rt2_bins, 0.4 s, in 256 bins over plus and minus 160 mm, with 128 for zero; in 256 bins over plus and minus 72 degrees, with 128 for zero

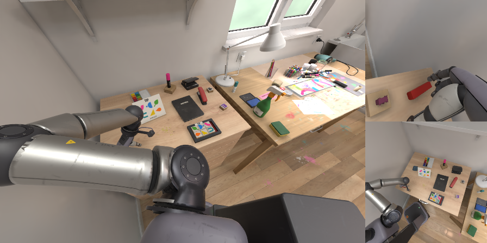R 321 -279 882, 0 -5 -100, 53 84 -4, 61, tips 12 -10 103, 13 89 104, 5 37 62, -8 34 55. Base. Head -83 52. Camera 60 -76 1409, 7 -61 -79, -99 -12 0

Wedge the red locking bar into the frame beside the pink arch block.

0 158 150 107 131 128 99 63 128 128 128 128 128 128 128 128 128 128 128 128 128 128 128 128 128
